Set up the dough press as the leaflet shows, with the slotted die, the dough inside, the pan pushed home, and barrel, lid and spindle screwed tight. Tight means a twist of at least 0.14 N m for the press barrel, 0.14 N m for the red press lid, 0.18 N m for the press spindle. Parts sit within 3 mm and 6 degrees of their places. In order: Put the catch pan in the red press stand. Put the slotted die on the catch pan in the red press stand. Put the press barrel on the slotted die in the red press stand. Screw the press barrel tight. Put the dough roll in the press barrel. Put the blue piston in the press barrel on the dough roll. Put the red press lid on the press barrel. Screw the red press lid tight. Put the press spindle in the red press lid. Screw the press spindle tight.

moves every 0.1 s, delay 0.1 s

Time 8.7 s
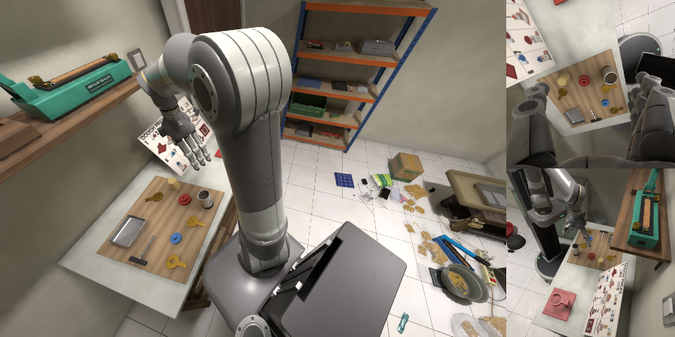C552 R429626370500600500579500438152t500412677i530587679m500587679r470587679e494523303

R452531464500470500500t500501500i500499500m500499500r500499500
R454532465500465500500t500510502i500494501m500494501r500494501
R456532467500461501500t500494498i500503499m500503499r500503499e479514523
R458532468500459501500t500507501i500497501m500497501r500497501e478516525
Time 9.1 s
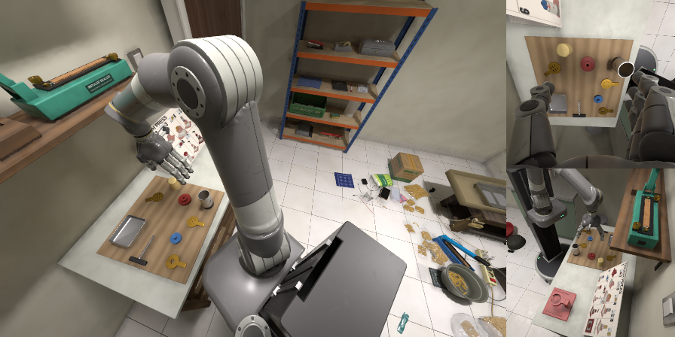C552 R408639354501600500598499479139t500420679i530582680m500582680r470582680e485527311

R460531470500458501500t500490496i500504498m500504498r500504498
R459532470500458501500
R459533469500458501500m500504498r500504498
R458534469499460501500
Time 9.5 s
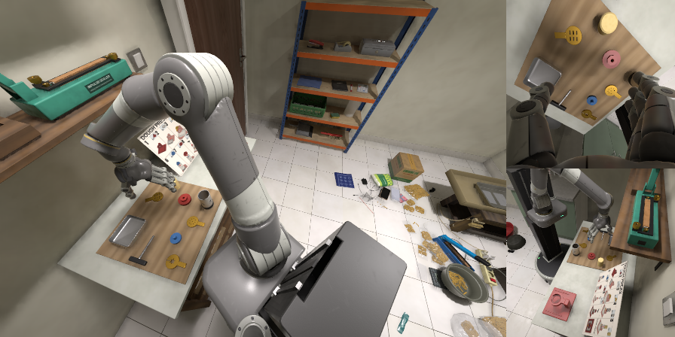C552 R387655338501600500587499550146t500416677i530584679m500584679r470584679e469538323

R456535468499463501500e461532517
R455536467500467501500e458534512
R456536467500472501500e458535504
R460532470500479501500e461533498
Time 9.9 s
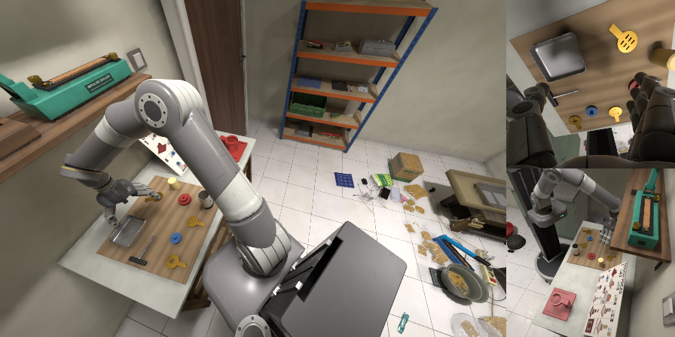C552 R371669326501600500553500585150t500413676i530585678m500585678r470585678e455549328

R465527475501485502500e467529495
R474519482501490502500
R483511488500494501500
R492504496
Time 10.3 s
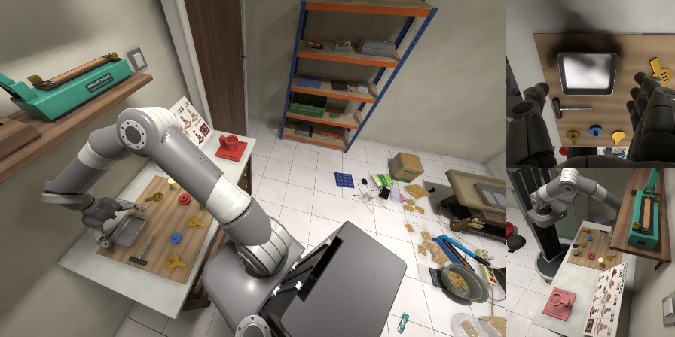C552 R355681314501600500529499596150t500412676i530585678m500585678r470585678e440562326

R498501500
hold
hold
R502510502
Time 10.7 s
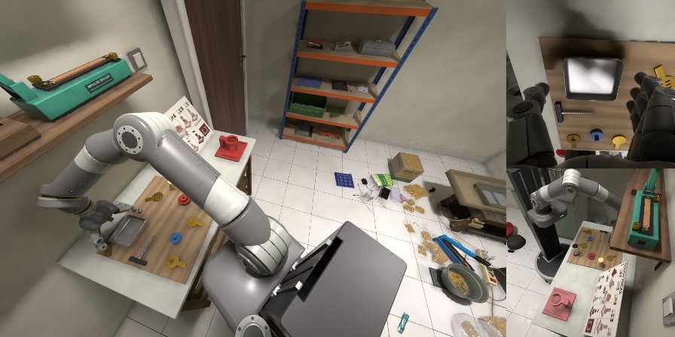C552 R353682313501600500527500596150t500412676i530585678m500585678r470585678e438564325

R504520504500500501500
R503524503
R502523501
R500518500
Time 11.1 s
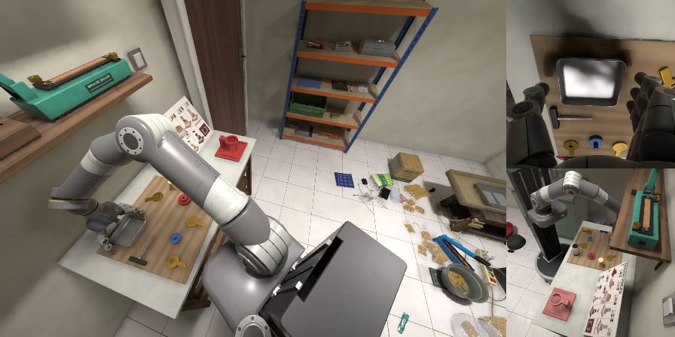C552 R354689314500600500527500596150t500412676i530585678m500585678r470585678e437567326

R500513500
hold
hold
hold
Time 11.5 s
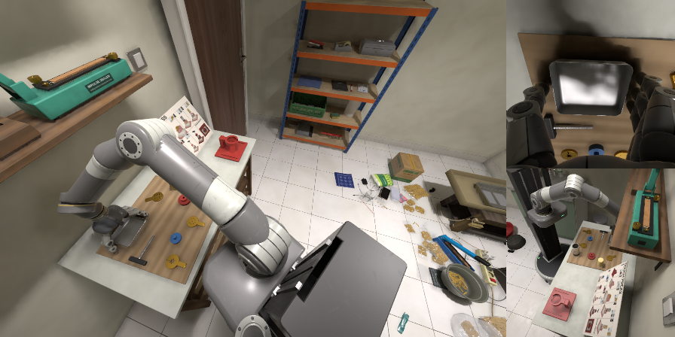C552 R354695314500600500527500596150t500412676i530585678m500585678r470585678e435570327

R500500500
Rt500505500i500496500m500496500r500496500
Rt500513500i500488500m500488500r500488500
hold
Rt500509500i500489500m500489500r500489500
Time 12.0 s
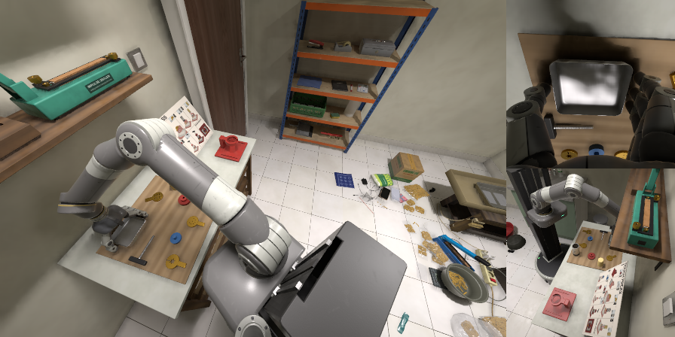C552 R354695314500600500527500596135t500420676i530577678m500578679r470578679e435570327

Rt500506500i500496500m500496500r500496500
Rt500496501i500501500m500501500r500501500
Rt500500501i500501500m500501500r500501500
Rt500504502i500498500m500498500r500498500
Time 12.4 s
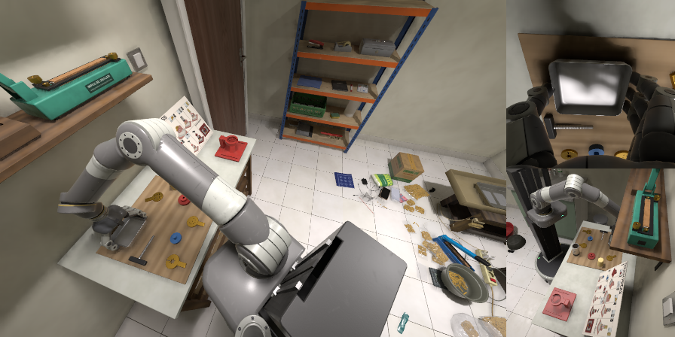C552 R354695314499600500527500596130t500421676i530573678m500574678r470574678e435570327

Rt500509502i500493501m500493501r500493501
Rt500508501
Rt500508501i500494501
hold
Rm500495500
R500499500
R501492501
R503484503
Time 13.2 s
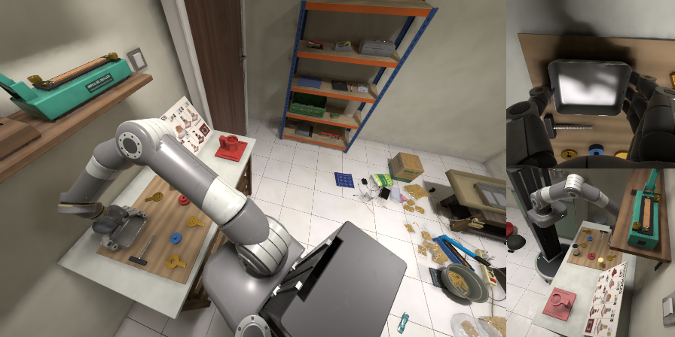C552 R354695314500600500527500596126t500422676i530571678m500571678r470572678e435569327

R512480510500497500500e515486508
R522478518500493500500e524482514
R532475528500489500500
R538472534499486500500
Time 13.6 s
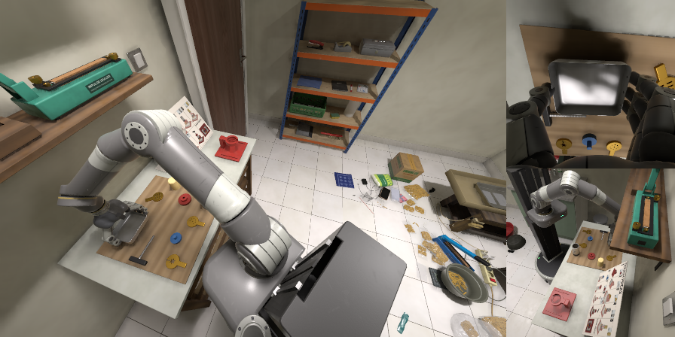C552 R361686320499600501520500598126t500422676i530571678m500571678r470572678e446560331

R541473536499484499500
R543475537500482499500e543478514
R543477537500479499500e544481513
R544479537500477499500e544484511
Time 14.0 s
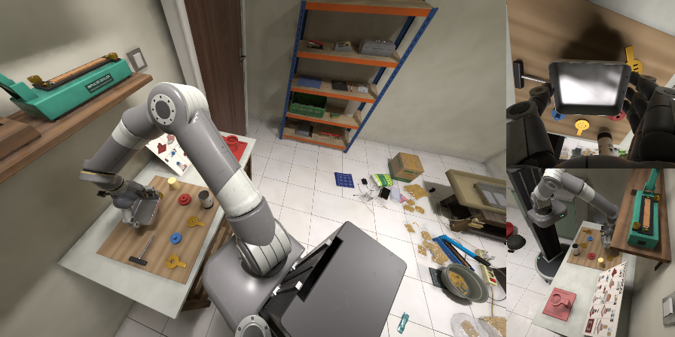C552 R377676333499600500498500600126t500422676i530571678m500571678r470572678e460552336

R545481537500474499500
R546483537500471499500
R547485537499469499500
R548487537499467499500e543494508
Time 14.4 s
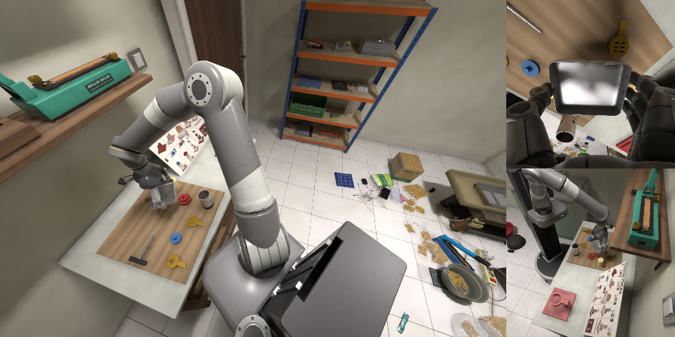C552 R399666352499600500453499588126t500422676i530571678m500571678r470572678e485543340

R546489536500466499500e541497507
R544491534500465499500e538499505
R543494532500465499500e535502504
R542496532500465499500e534503504
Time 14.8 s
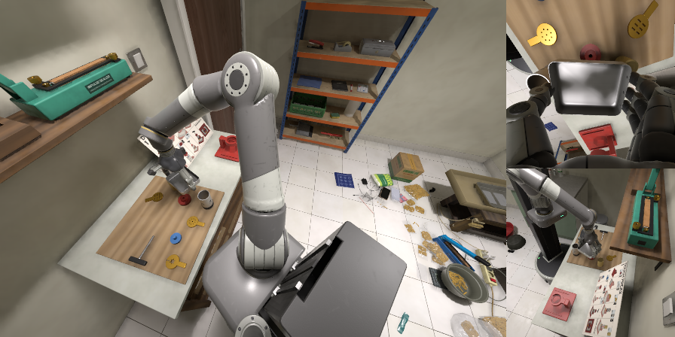C552 R419661368499600500414499552126t500422676i530571678m500571678r470572678e504542342

R543497533500465499500e533505505
R543498534500464499500e536510508
R544500535500464499500e536513508
R545503535500465499500e533513507
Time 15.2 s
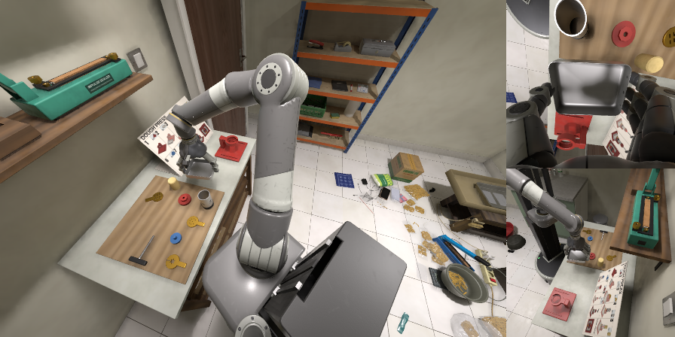C552 R439660383499600499400499498126t500422676i530571678m500571678r470572678e520546345

R544506536500465499500e529513506
R545508538500466499500e526515506
R545511539501468499500e525517507
R543514540501471500500
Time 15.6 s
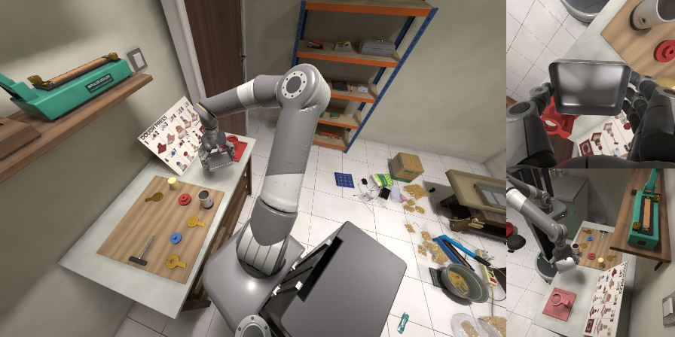C552 R459663399500600499415499448126t500422676i530571678m500571678r470572678e533553348

R541517541500473500500
R538520542500476499500
R535523543501479499500e511527515
R532526543501482500500e508531518
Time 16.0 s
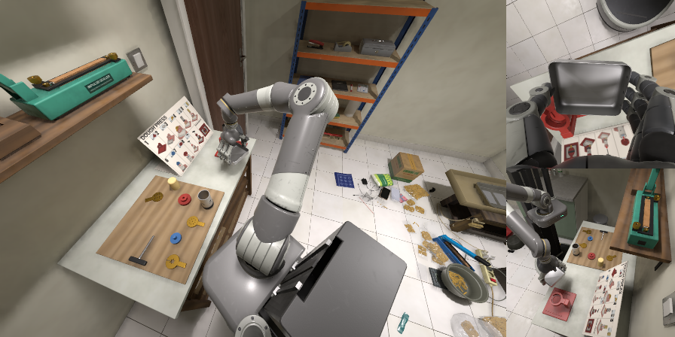C552 R475670415500600498439499421126t500422676i530571678m500571678r470572678e538561352

R529528543501484500500e503531519
R523528540502486499500e498530519
R517525534502489499500
R510518525501492500500
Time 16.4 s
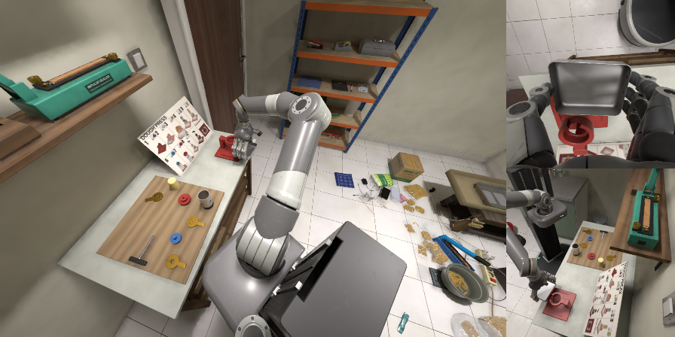C552 R488683434500600498461499408126t500422676i530571678m500571678r470572678e540575360

R505511516501496500500
R501504507
hold
hold
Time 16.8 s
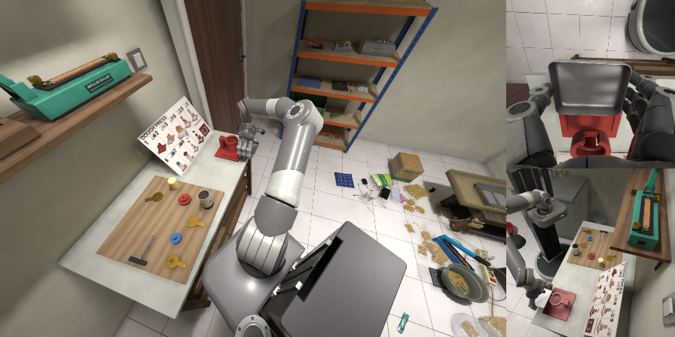C552 R491689442500600499468499405126t500422676i530571678m500571678r470572678e539582364

hold
R490503501501499500500
R481506503
R476507505
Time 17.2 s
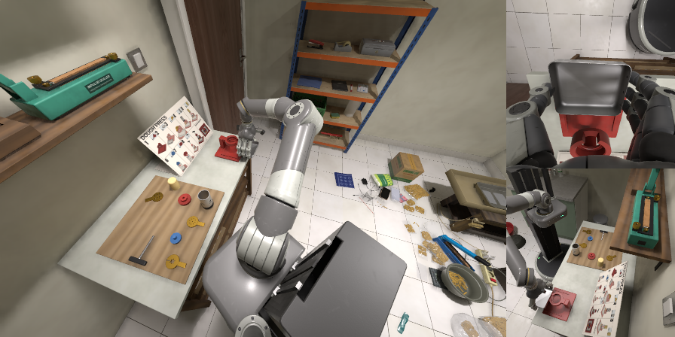C552 R489689442500600500468500405126t500422676i530571678m500571678r470572678e538582365

R475507506
R476505506
R477503506e485510508
R478502506
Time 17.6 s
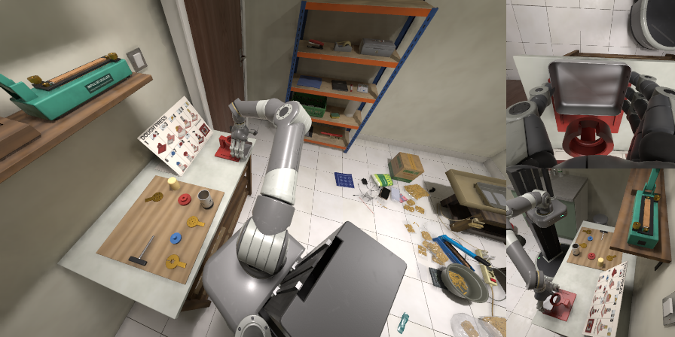C552 R479692444501600500469500405126t500422676i530571678m500571678r470572678e530586369

R480502506
R483501506
R486501504
R489500503
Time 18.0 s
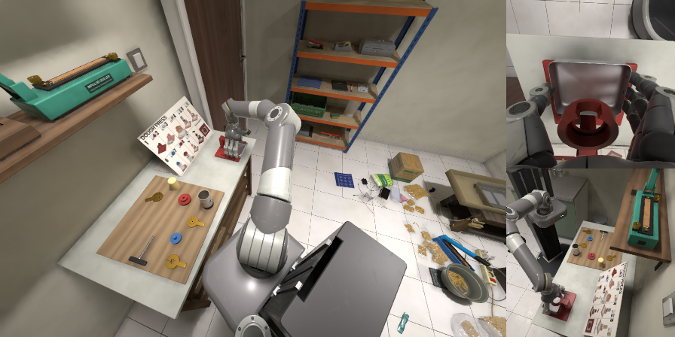C552 R470693447501600500469500405126t500422676i530571678m500571678r470572678e523589372

R491500503
R491500503
R492501503
R495500502
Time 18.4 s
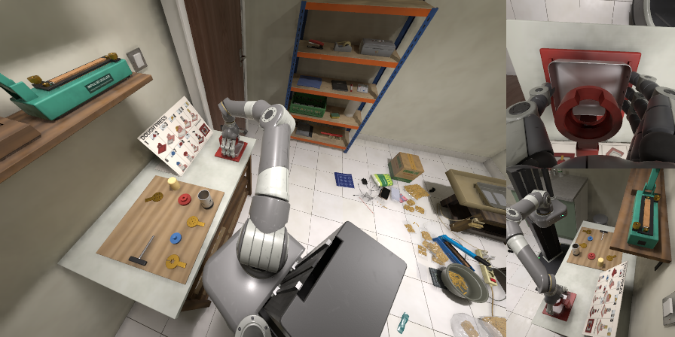C552 R465694448501600500469500405126t500422676i530571678m500571678r470572678e518591373

hold
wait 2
Rt500507501i500499500m500496501r500499500
Rt500505502i500508499m500502502r500510499
Rt500496502i500533492m500506502r500524496
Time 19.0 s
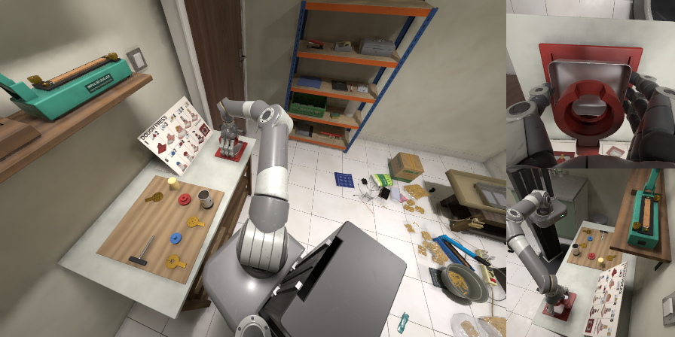C552 R464694449501600500469500405126t500422676i530572678m500572678r470572678e518591373

Rt500485499i500543485m500515500r500536490
Rt500487499i500540482m500510500r500539483
Rt500492500i500525485m500511499r500527485
Rt500498500m500506499r500518487
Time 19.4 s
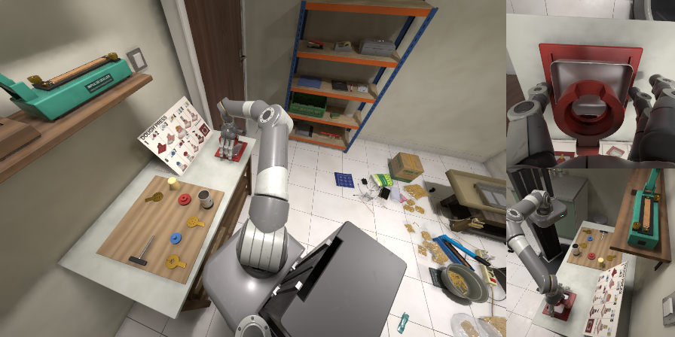C552 R464694449501600500469500405151t500411677i530616664m500586679r470613667e518591373

Rt500497499i500505496
hold
R500495500t500506499i500501499m500492500
R500486500t500511500m500488500
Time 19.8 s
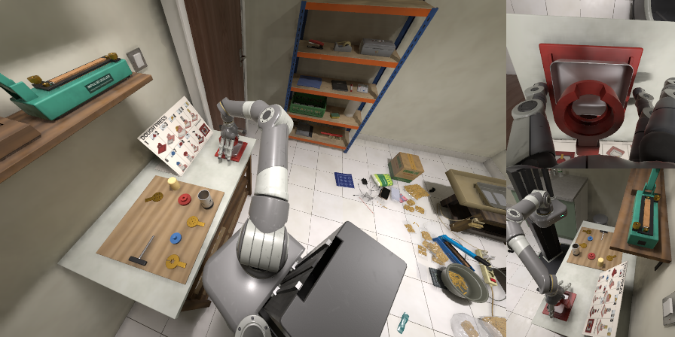C552 R464693449501600500469500405153t500409676i530624658m500590678r470625657e518591373

R500478500t500511500m500489500
R500474500t500509499m500490499
R500474499t500507499m500489499e502489496
R500474500t500507500m500489500
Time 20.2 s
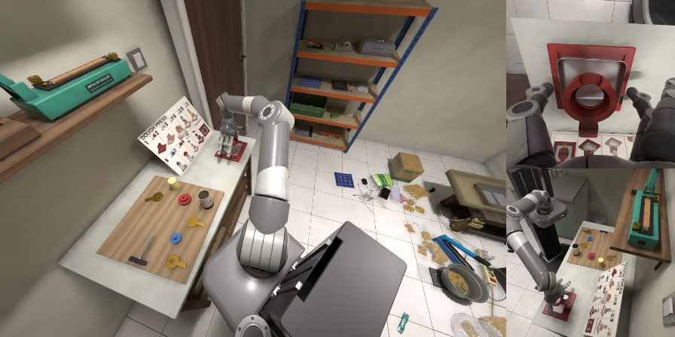C552 R464685449501600500469501405133t500421677i530625657m500577678r470625657e518586372

R498476497t500506500m500488500
R495477492500499500500t500507499m500487500
R488480479500498500500t500507499m500488500
R481481463500497500500t500508500m500488500
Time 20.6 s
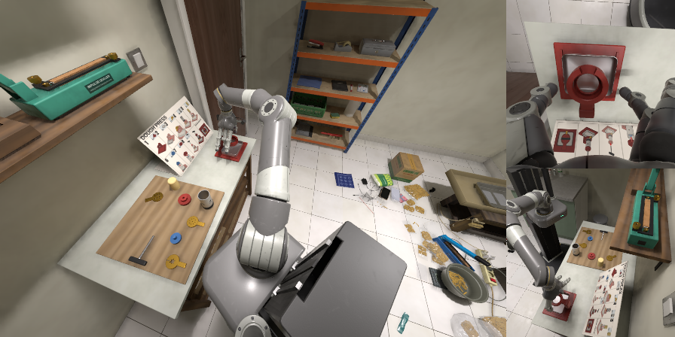C552 R463674447500600501469501405111t500428676i530625657m500562678r470625657e519580369

R475484449499495500500t500508500m500488499e510474485
R473489443499494500500t500509500m500488495e509477486
R471494443499493500500t500510500m500488490e503479487
R468497443499492500500t500510500m500486484e497482489
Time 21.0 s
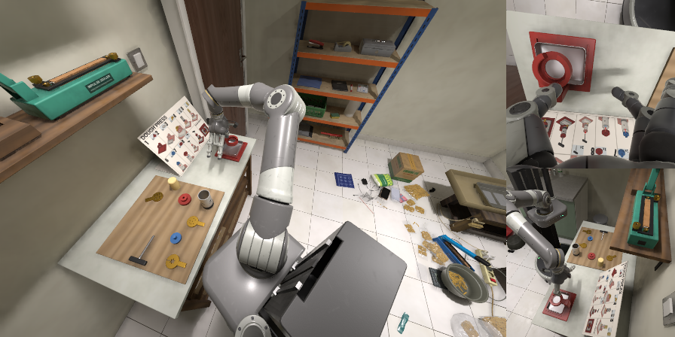C552 R453668427500600501476501403088t500437676i530625657m500547677r470625657e522569363

R464499444499491500500t500510500m500488487e492487493
R461501447499490500500t500510500m500490492e487492497
R458504450499488500500t500511493m500491497e481496500
R456506452499487500500t500512488m500494499e475499503
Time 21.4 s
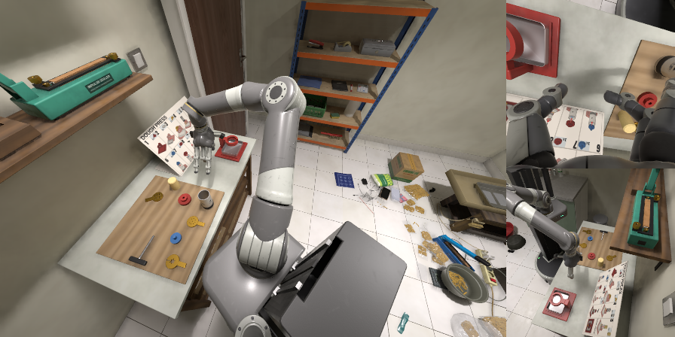C552 R435667400501600501492501400059t500449676i530625657m500530661r470625657e516562359

R452506455499487500500t500512484m500495500e470503505
R450508458499488501500t500512487e464507507
R448510463499488501500t500510492e460511507
R446511467500488500500t500507497m500499500e455514506
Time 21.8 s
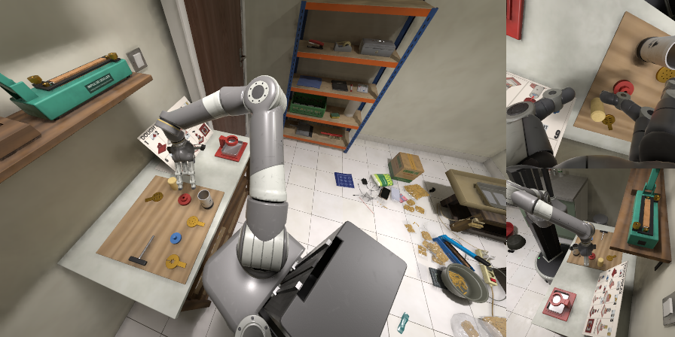C552 R417670382501600501509501400039t500463661i530625657m500525660r470625657e505563361

R443512470500489500500t500505500e451517504
R442513472500491501500t500505501e449519501
R442516476500492501500e448522498
R441518478500493501500t500503500e447526495
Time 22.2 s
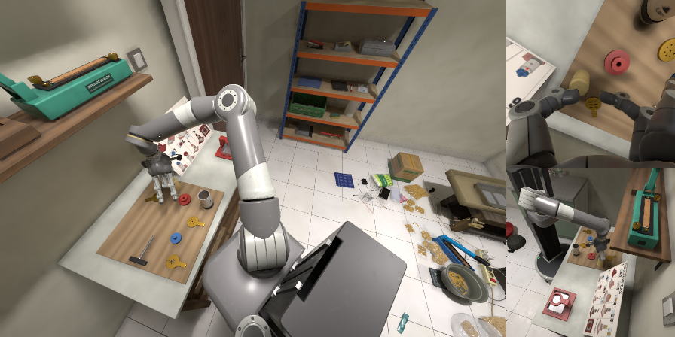C552 R392675368501600500525500403030t500471658i530625657m500524660r470625657e483570362

R444519481500494501500
R452520484500496501500
R464518487501497501500
R477514490
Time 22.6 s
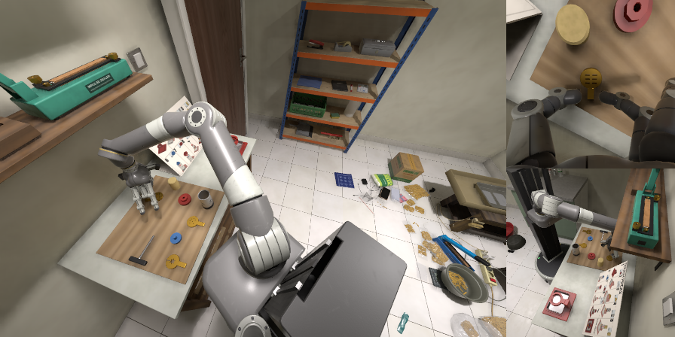C552 R368684359501600499534499406028t500473658i530625657m500524660r470625657e460582358

R488508495
R497503499
R500500500500499501500
hold
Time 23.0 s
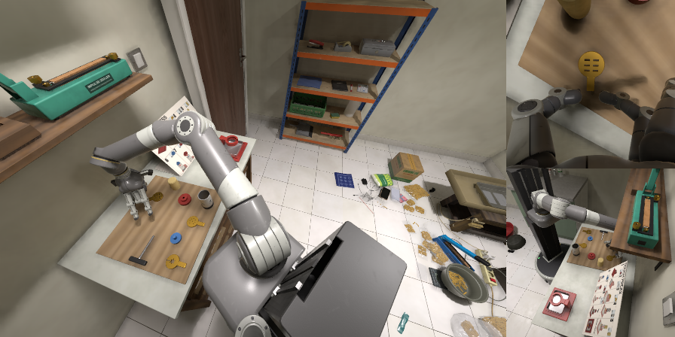C552 R361688356501600500535500406028t500473658i530625657m500524660r470625657e454585356

hold
R501510500
R502520499e501513505
R502523499
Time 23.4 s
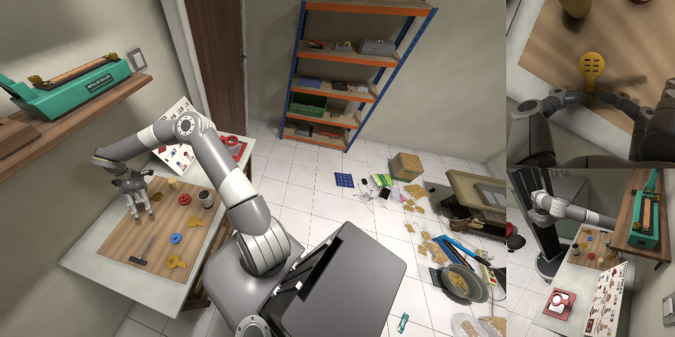C552 R361691356500600500536500407028t500473658i530625657m500524660r470625657e453588357

R501521500
R500516500
R500512500
R500506500
